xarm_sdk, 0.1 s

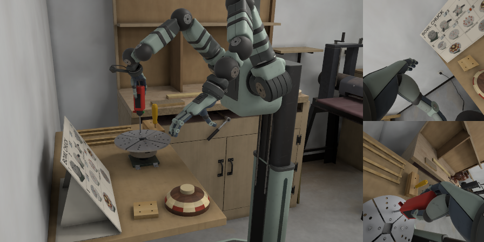R 465 -236 293, 0 5 -100, -49 -87 -4, 36, tips 12 15 105, 17 64 105, 3 64 105, -11 64 102. L 415 353 319, -1 0 -100, -98 -18 0, 81, tips 13 31 88, 18 -110 90, 4 -111 90, -11 -111 88. Base. Camera 734 1201 654, -30 -90 -32, -95 31 1
right.set_servo_cartesian([464.5, -236.0, 292.5, -177.6, 1.2, -29.2])
right.set_gripper_position(383)
right.move_thumb(12.1, 15.3, 104.6)
right.move_index(16.9, 64.0, 105.4)
right.move_middle(3.0, 64.4, 104.9)
right.move_ring(-10.5, 64.3, 102.4)
left.set_servo_cartesian([415.3, 352.5, 318.6, 179.8, 0.3, -79.7])
left.set_gripper_position(850)
left.move_thumb(12.8, 31.2, 88.5)
left.move_index(18.1, -110.3, 89.6)
left.move_middle(3.7, -111.1, 90.3)
left.move_ring(-10.7, -110.7, 88.2)
base.move(0.0, 0.0, 0.0)

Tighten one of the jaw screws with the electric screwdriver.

right.set_servo_cartesian([464.8, -236.1, 291.7, -177.7, 1.3, -29.2])
right.set_gripper_position(231)
right.move_thumb(13.2, 43.5, 96.5)
right.move_index(17.1, 46.7, 101.3)
right.move_middle(3.5, 57.7, 103.6)
right.move_ring(-10.5, 60.7, 101.3)
left.set_servo_cartesian([415.6, 352.4, 318.4, 179.7, 0.4, -79.7])
left.move_thumb(12.8, 31.4, 88.4)
left.move_index(18.1, -110.8, 89.8)
left.move_middle(3.7, -110.4, 90.6)
left.move_ring(-10.6, -110.9, 88.1)
base.move(0.1, 0.0, 0.0)
